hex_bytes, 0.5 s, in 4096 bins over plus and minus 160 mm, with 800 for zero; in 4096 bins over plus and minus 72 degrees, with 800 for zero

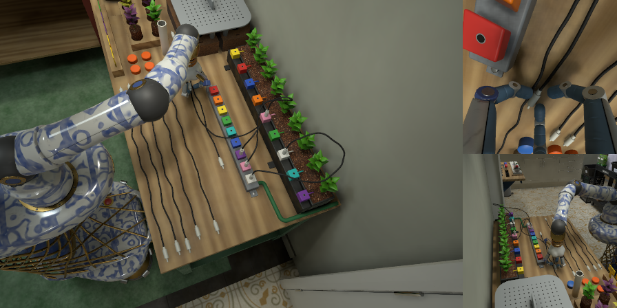R -73 917 690, 0 100 -1, -96 -1 -29, 26, tips 0 -21 132, 19 11 133, -18 10 132. Base. Camera 929, 9 90 42, 100 -9 0

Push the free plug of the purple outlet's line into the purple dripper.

8018E0863800800800D0E800800800800800800800800800800800800
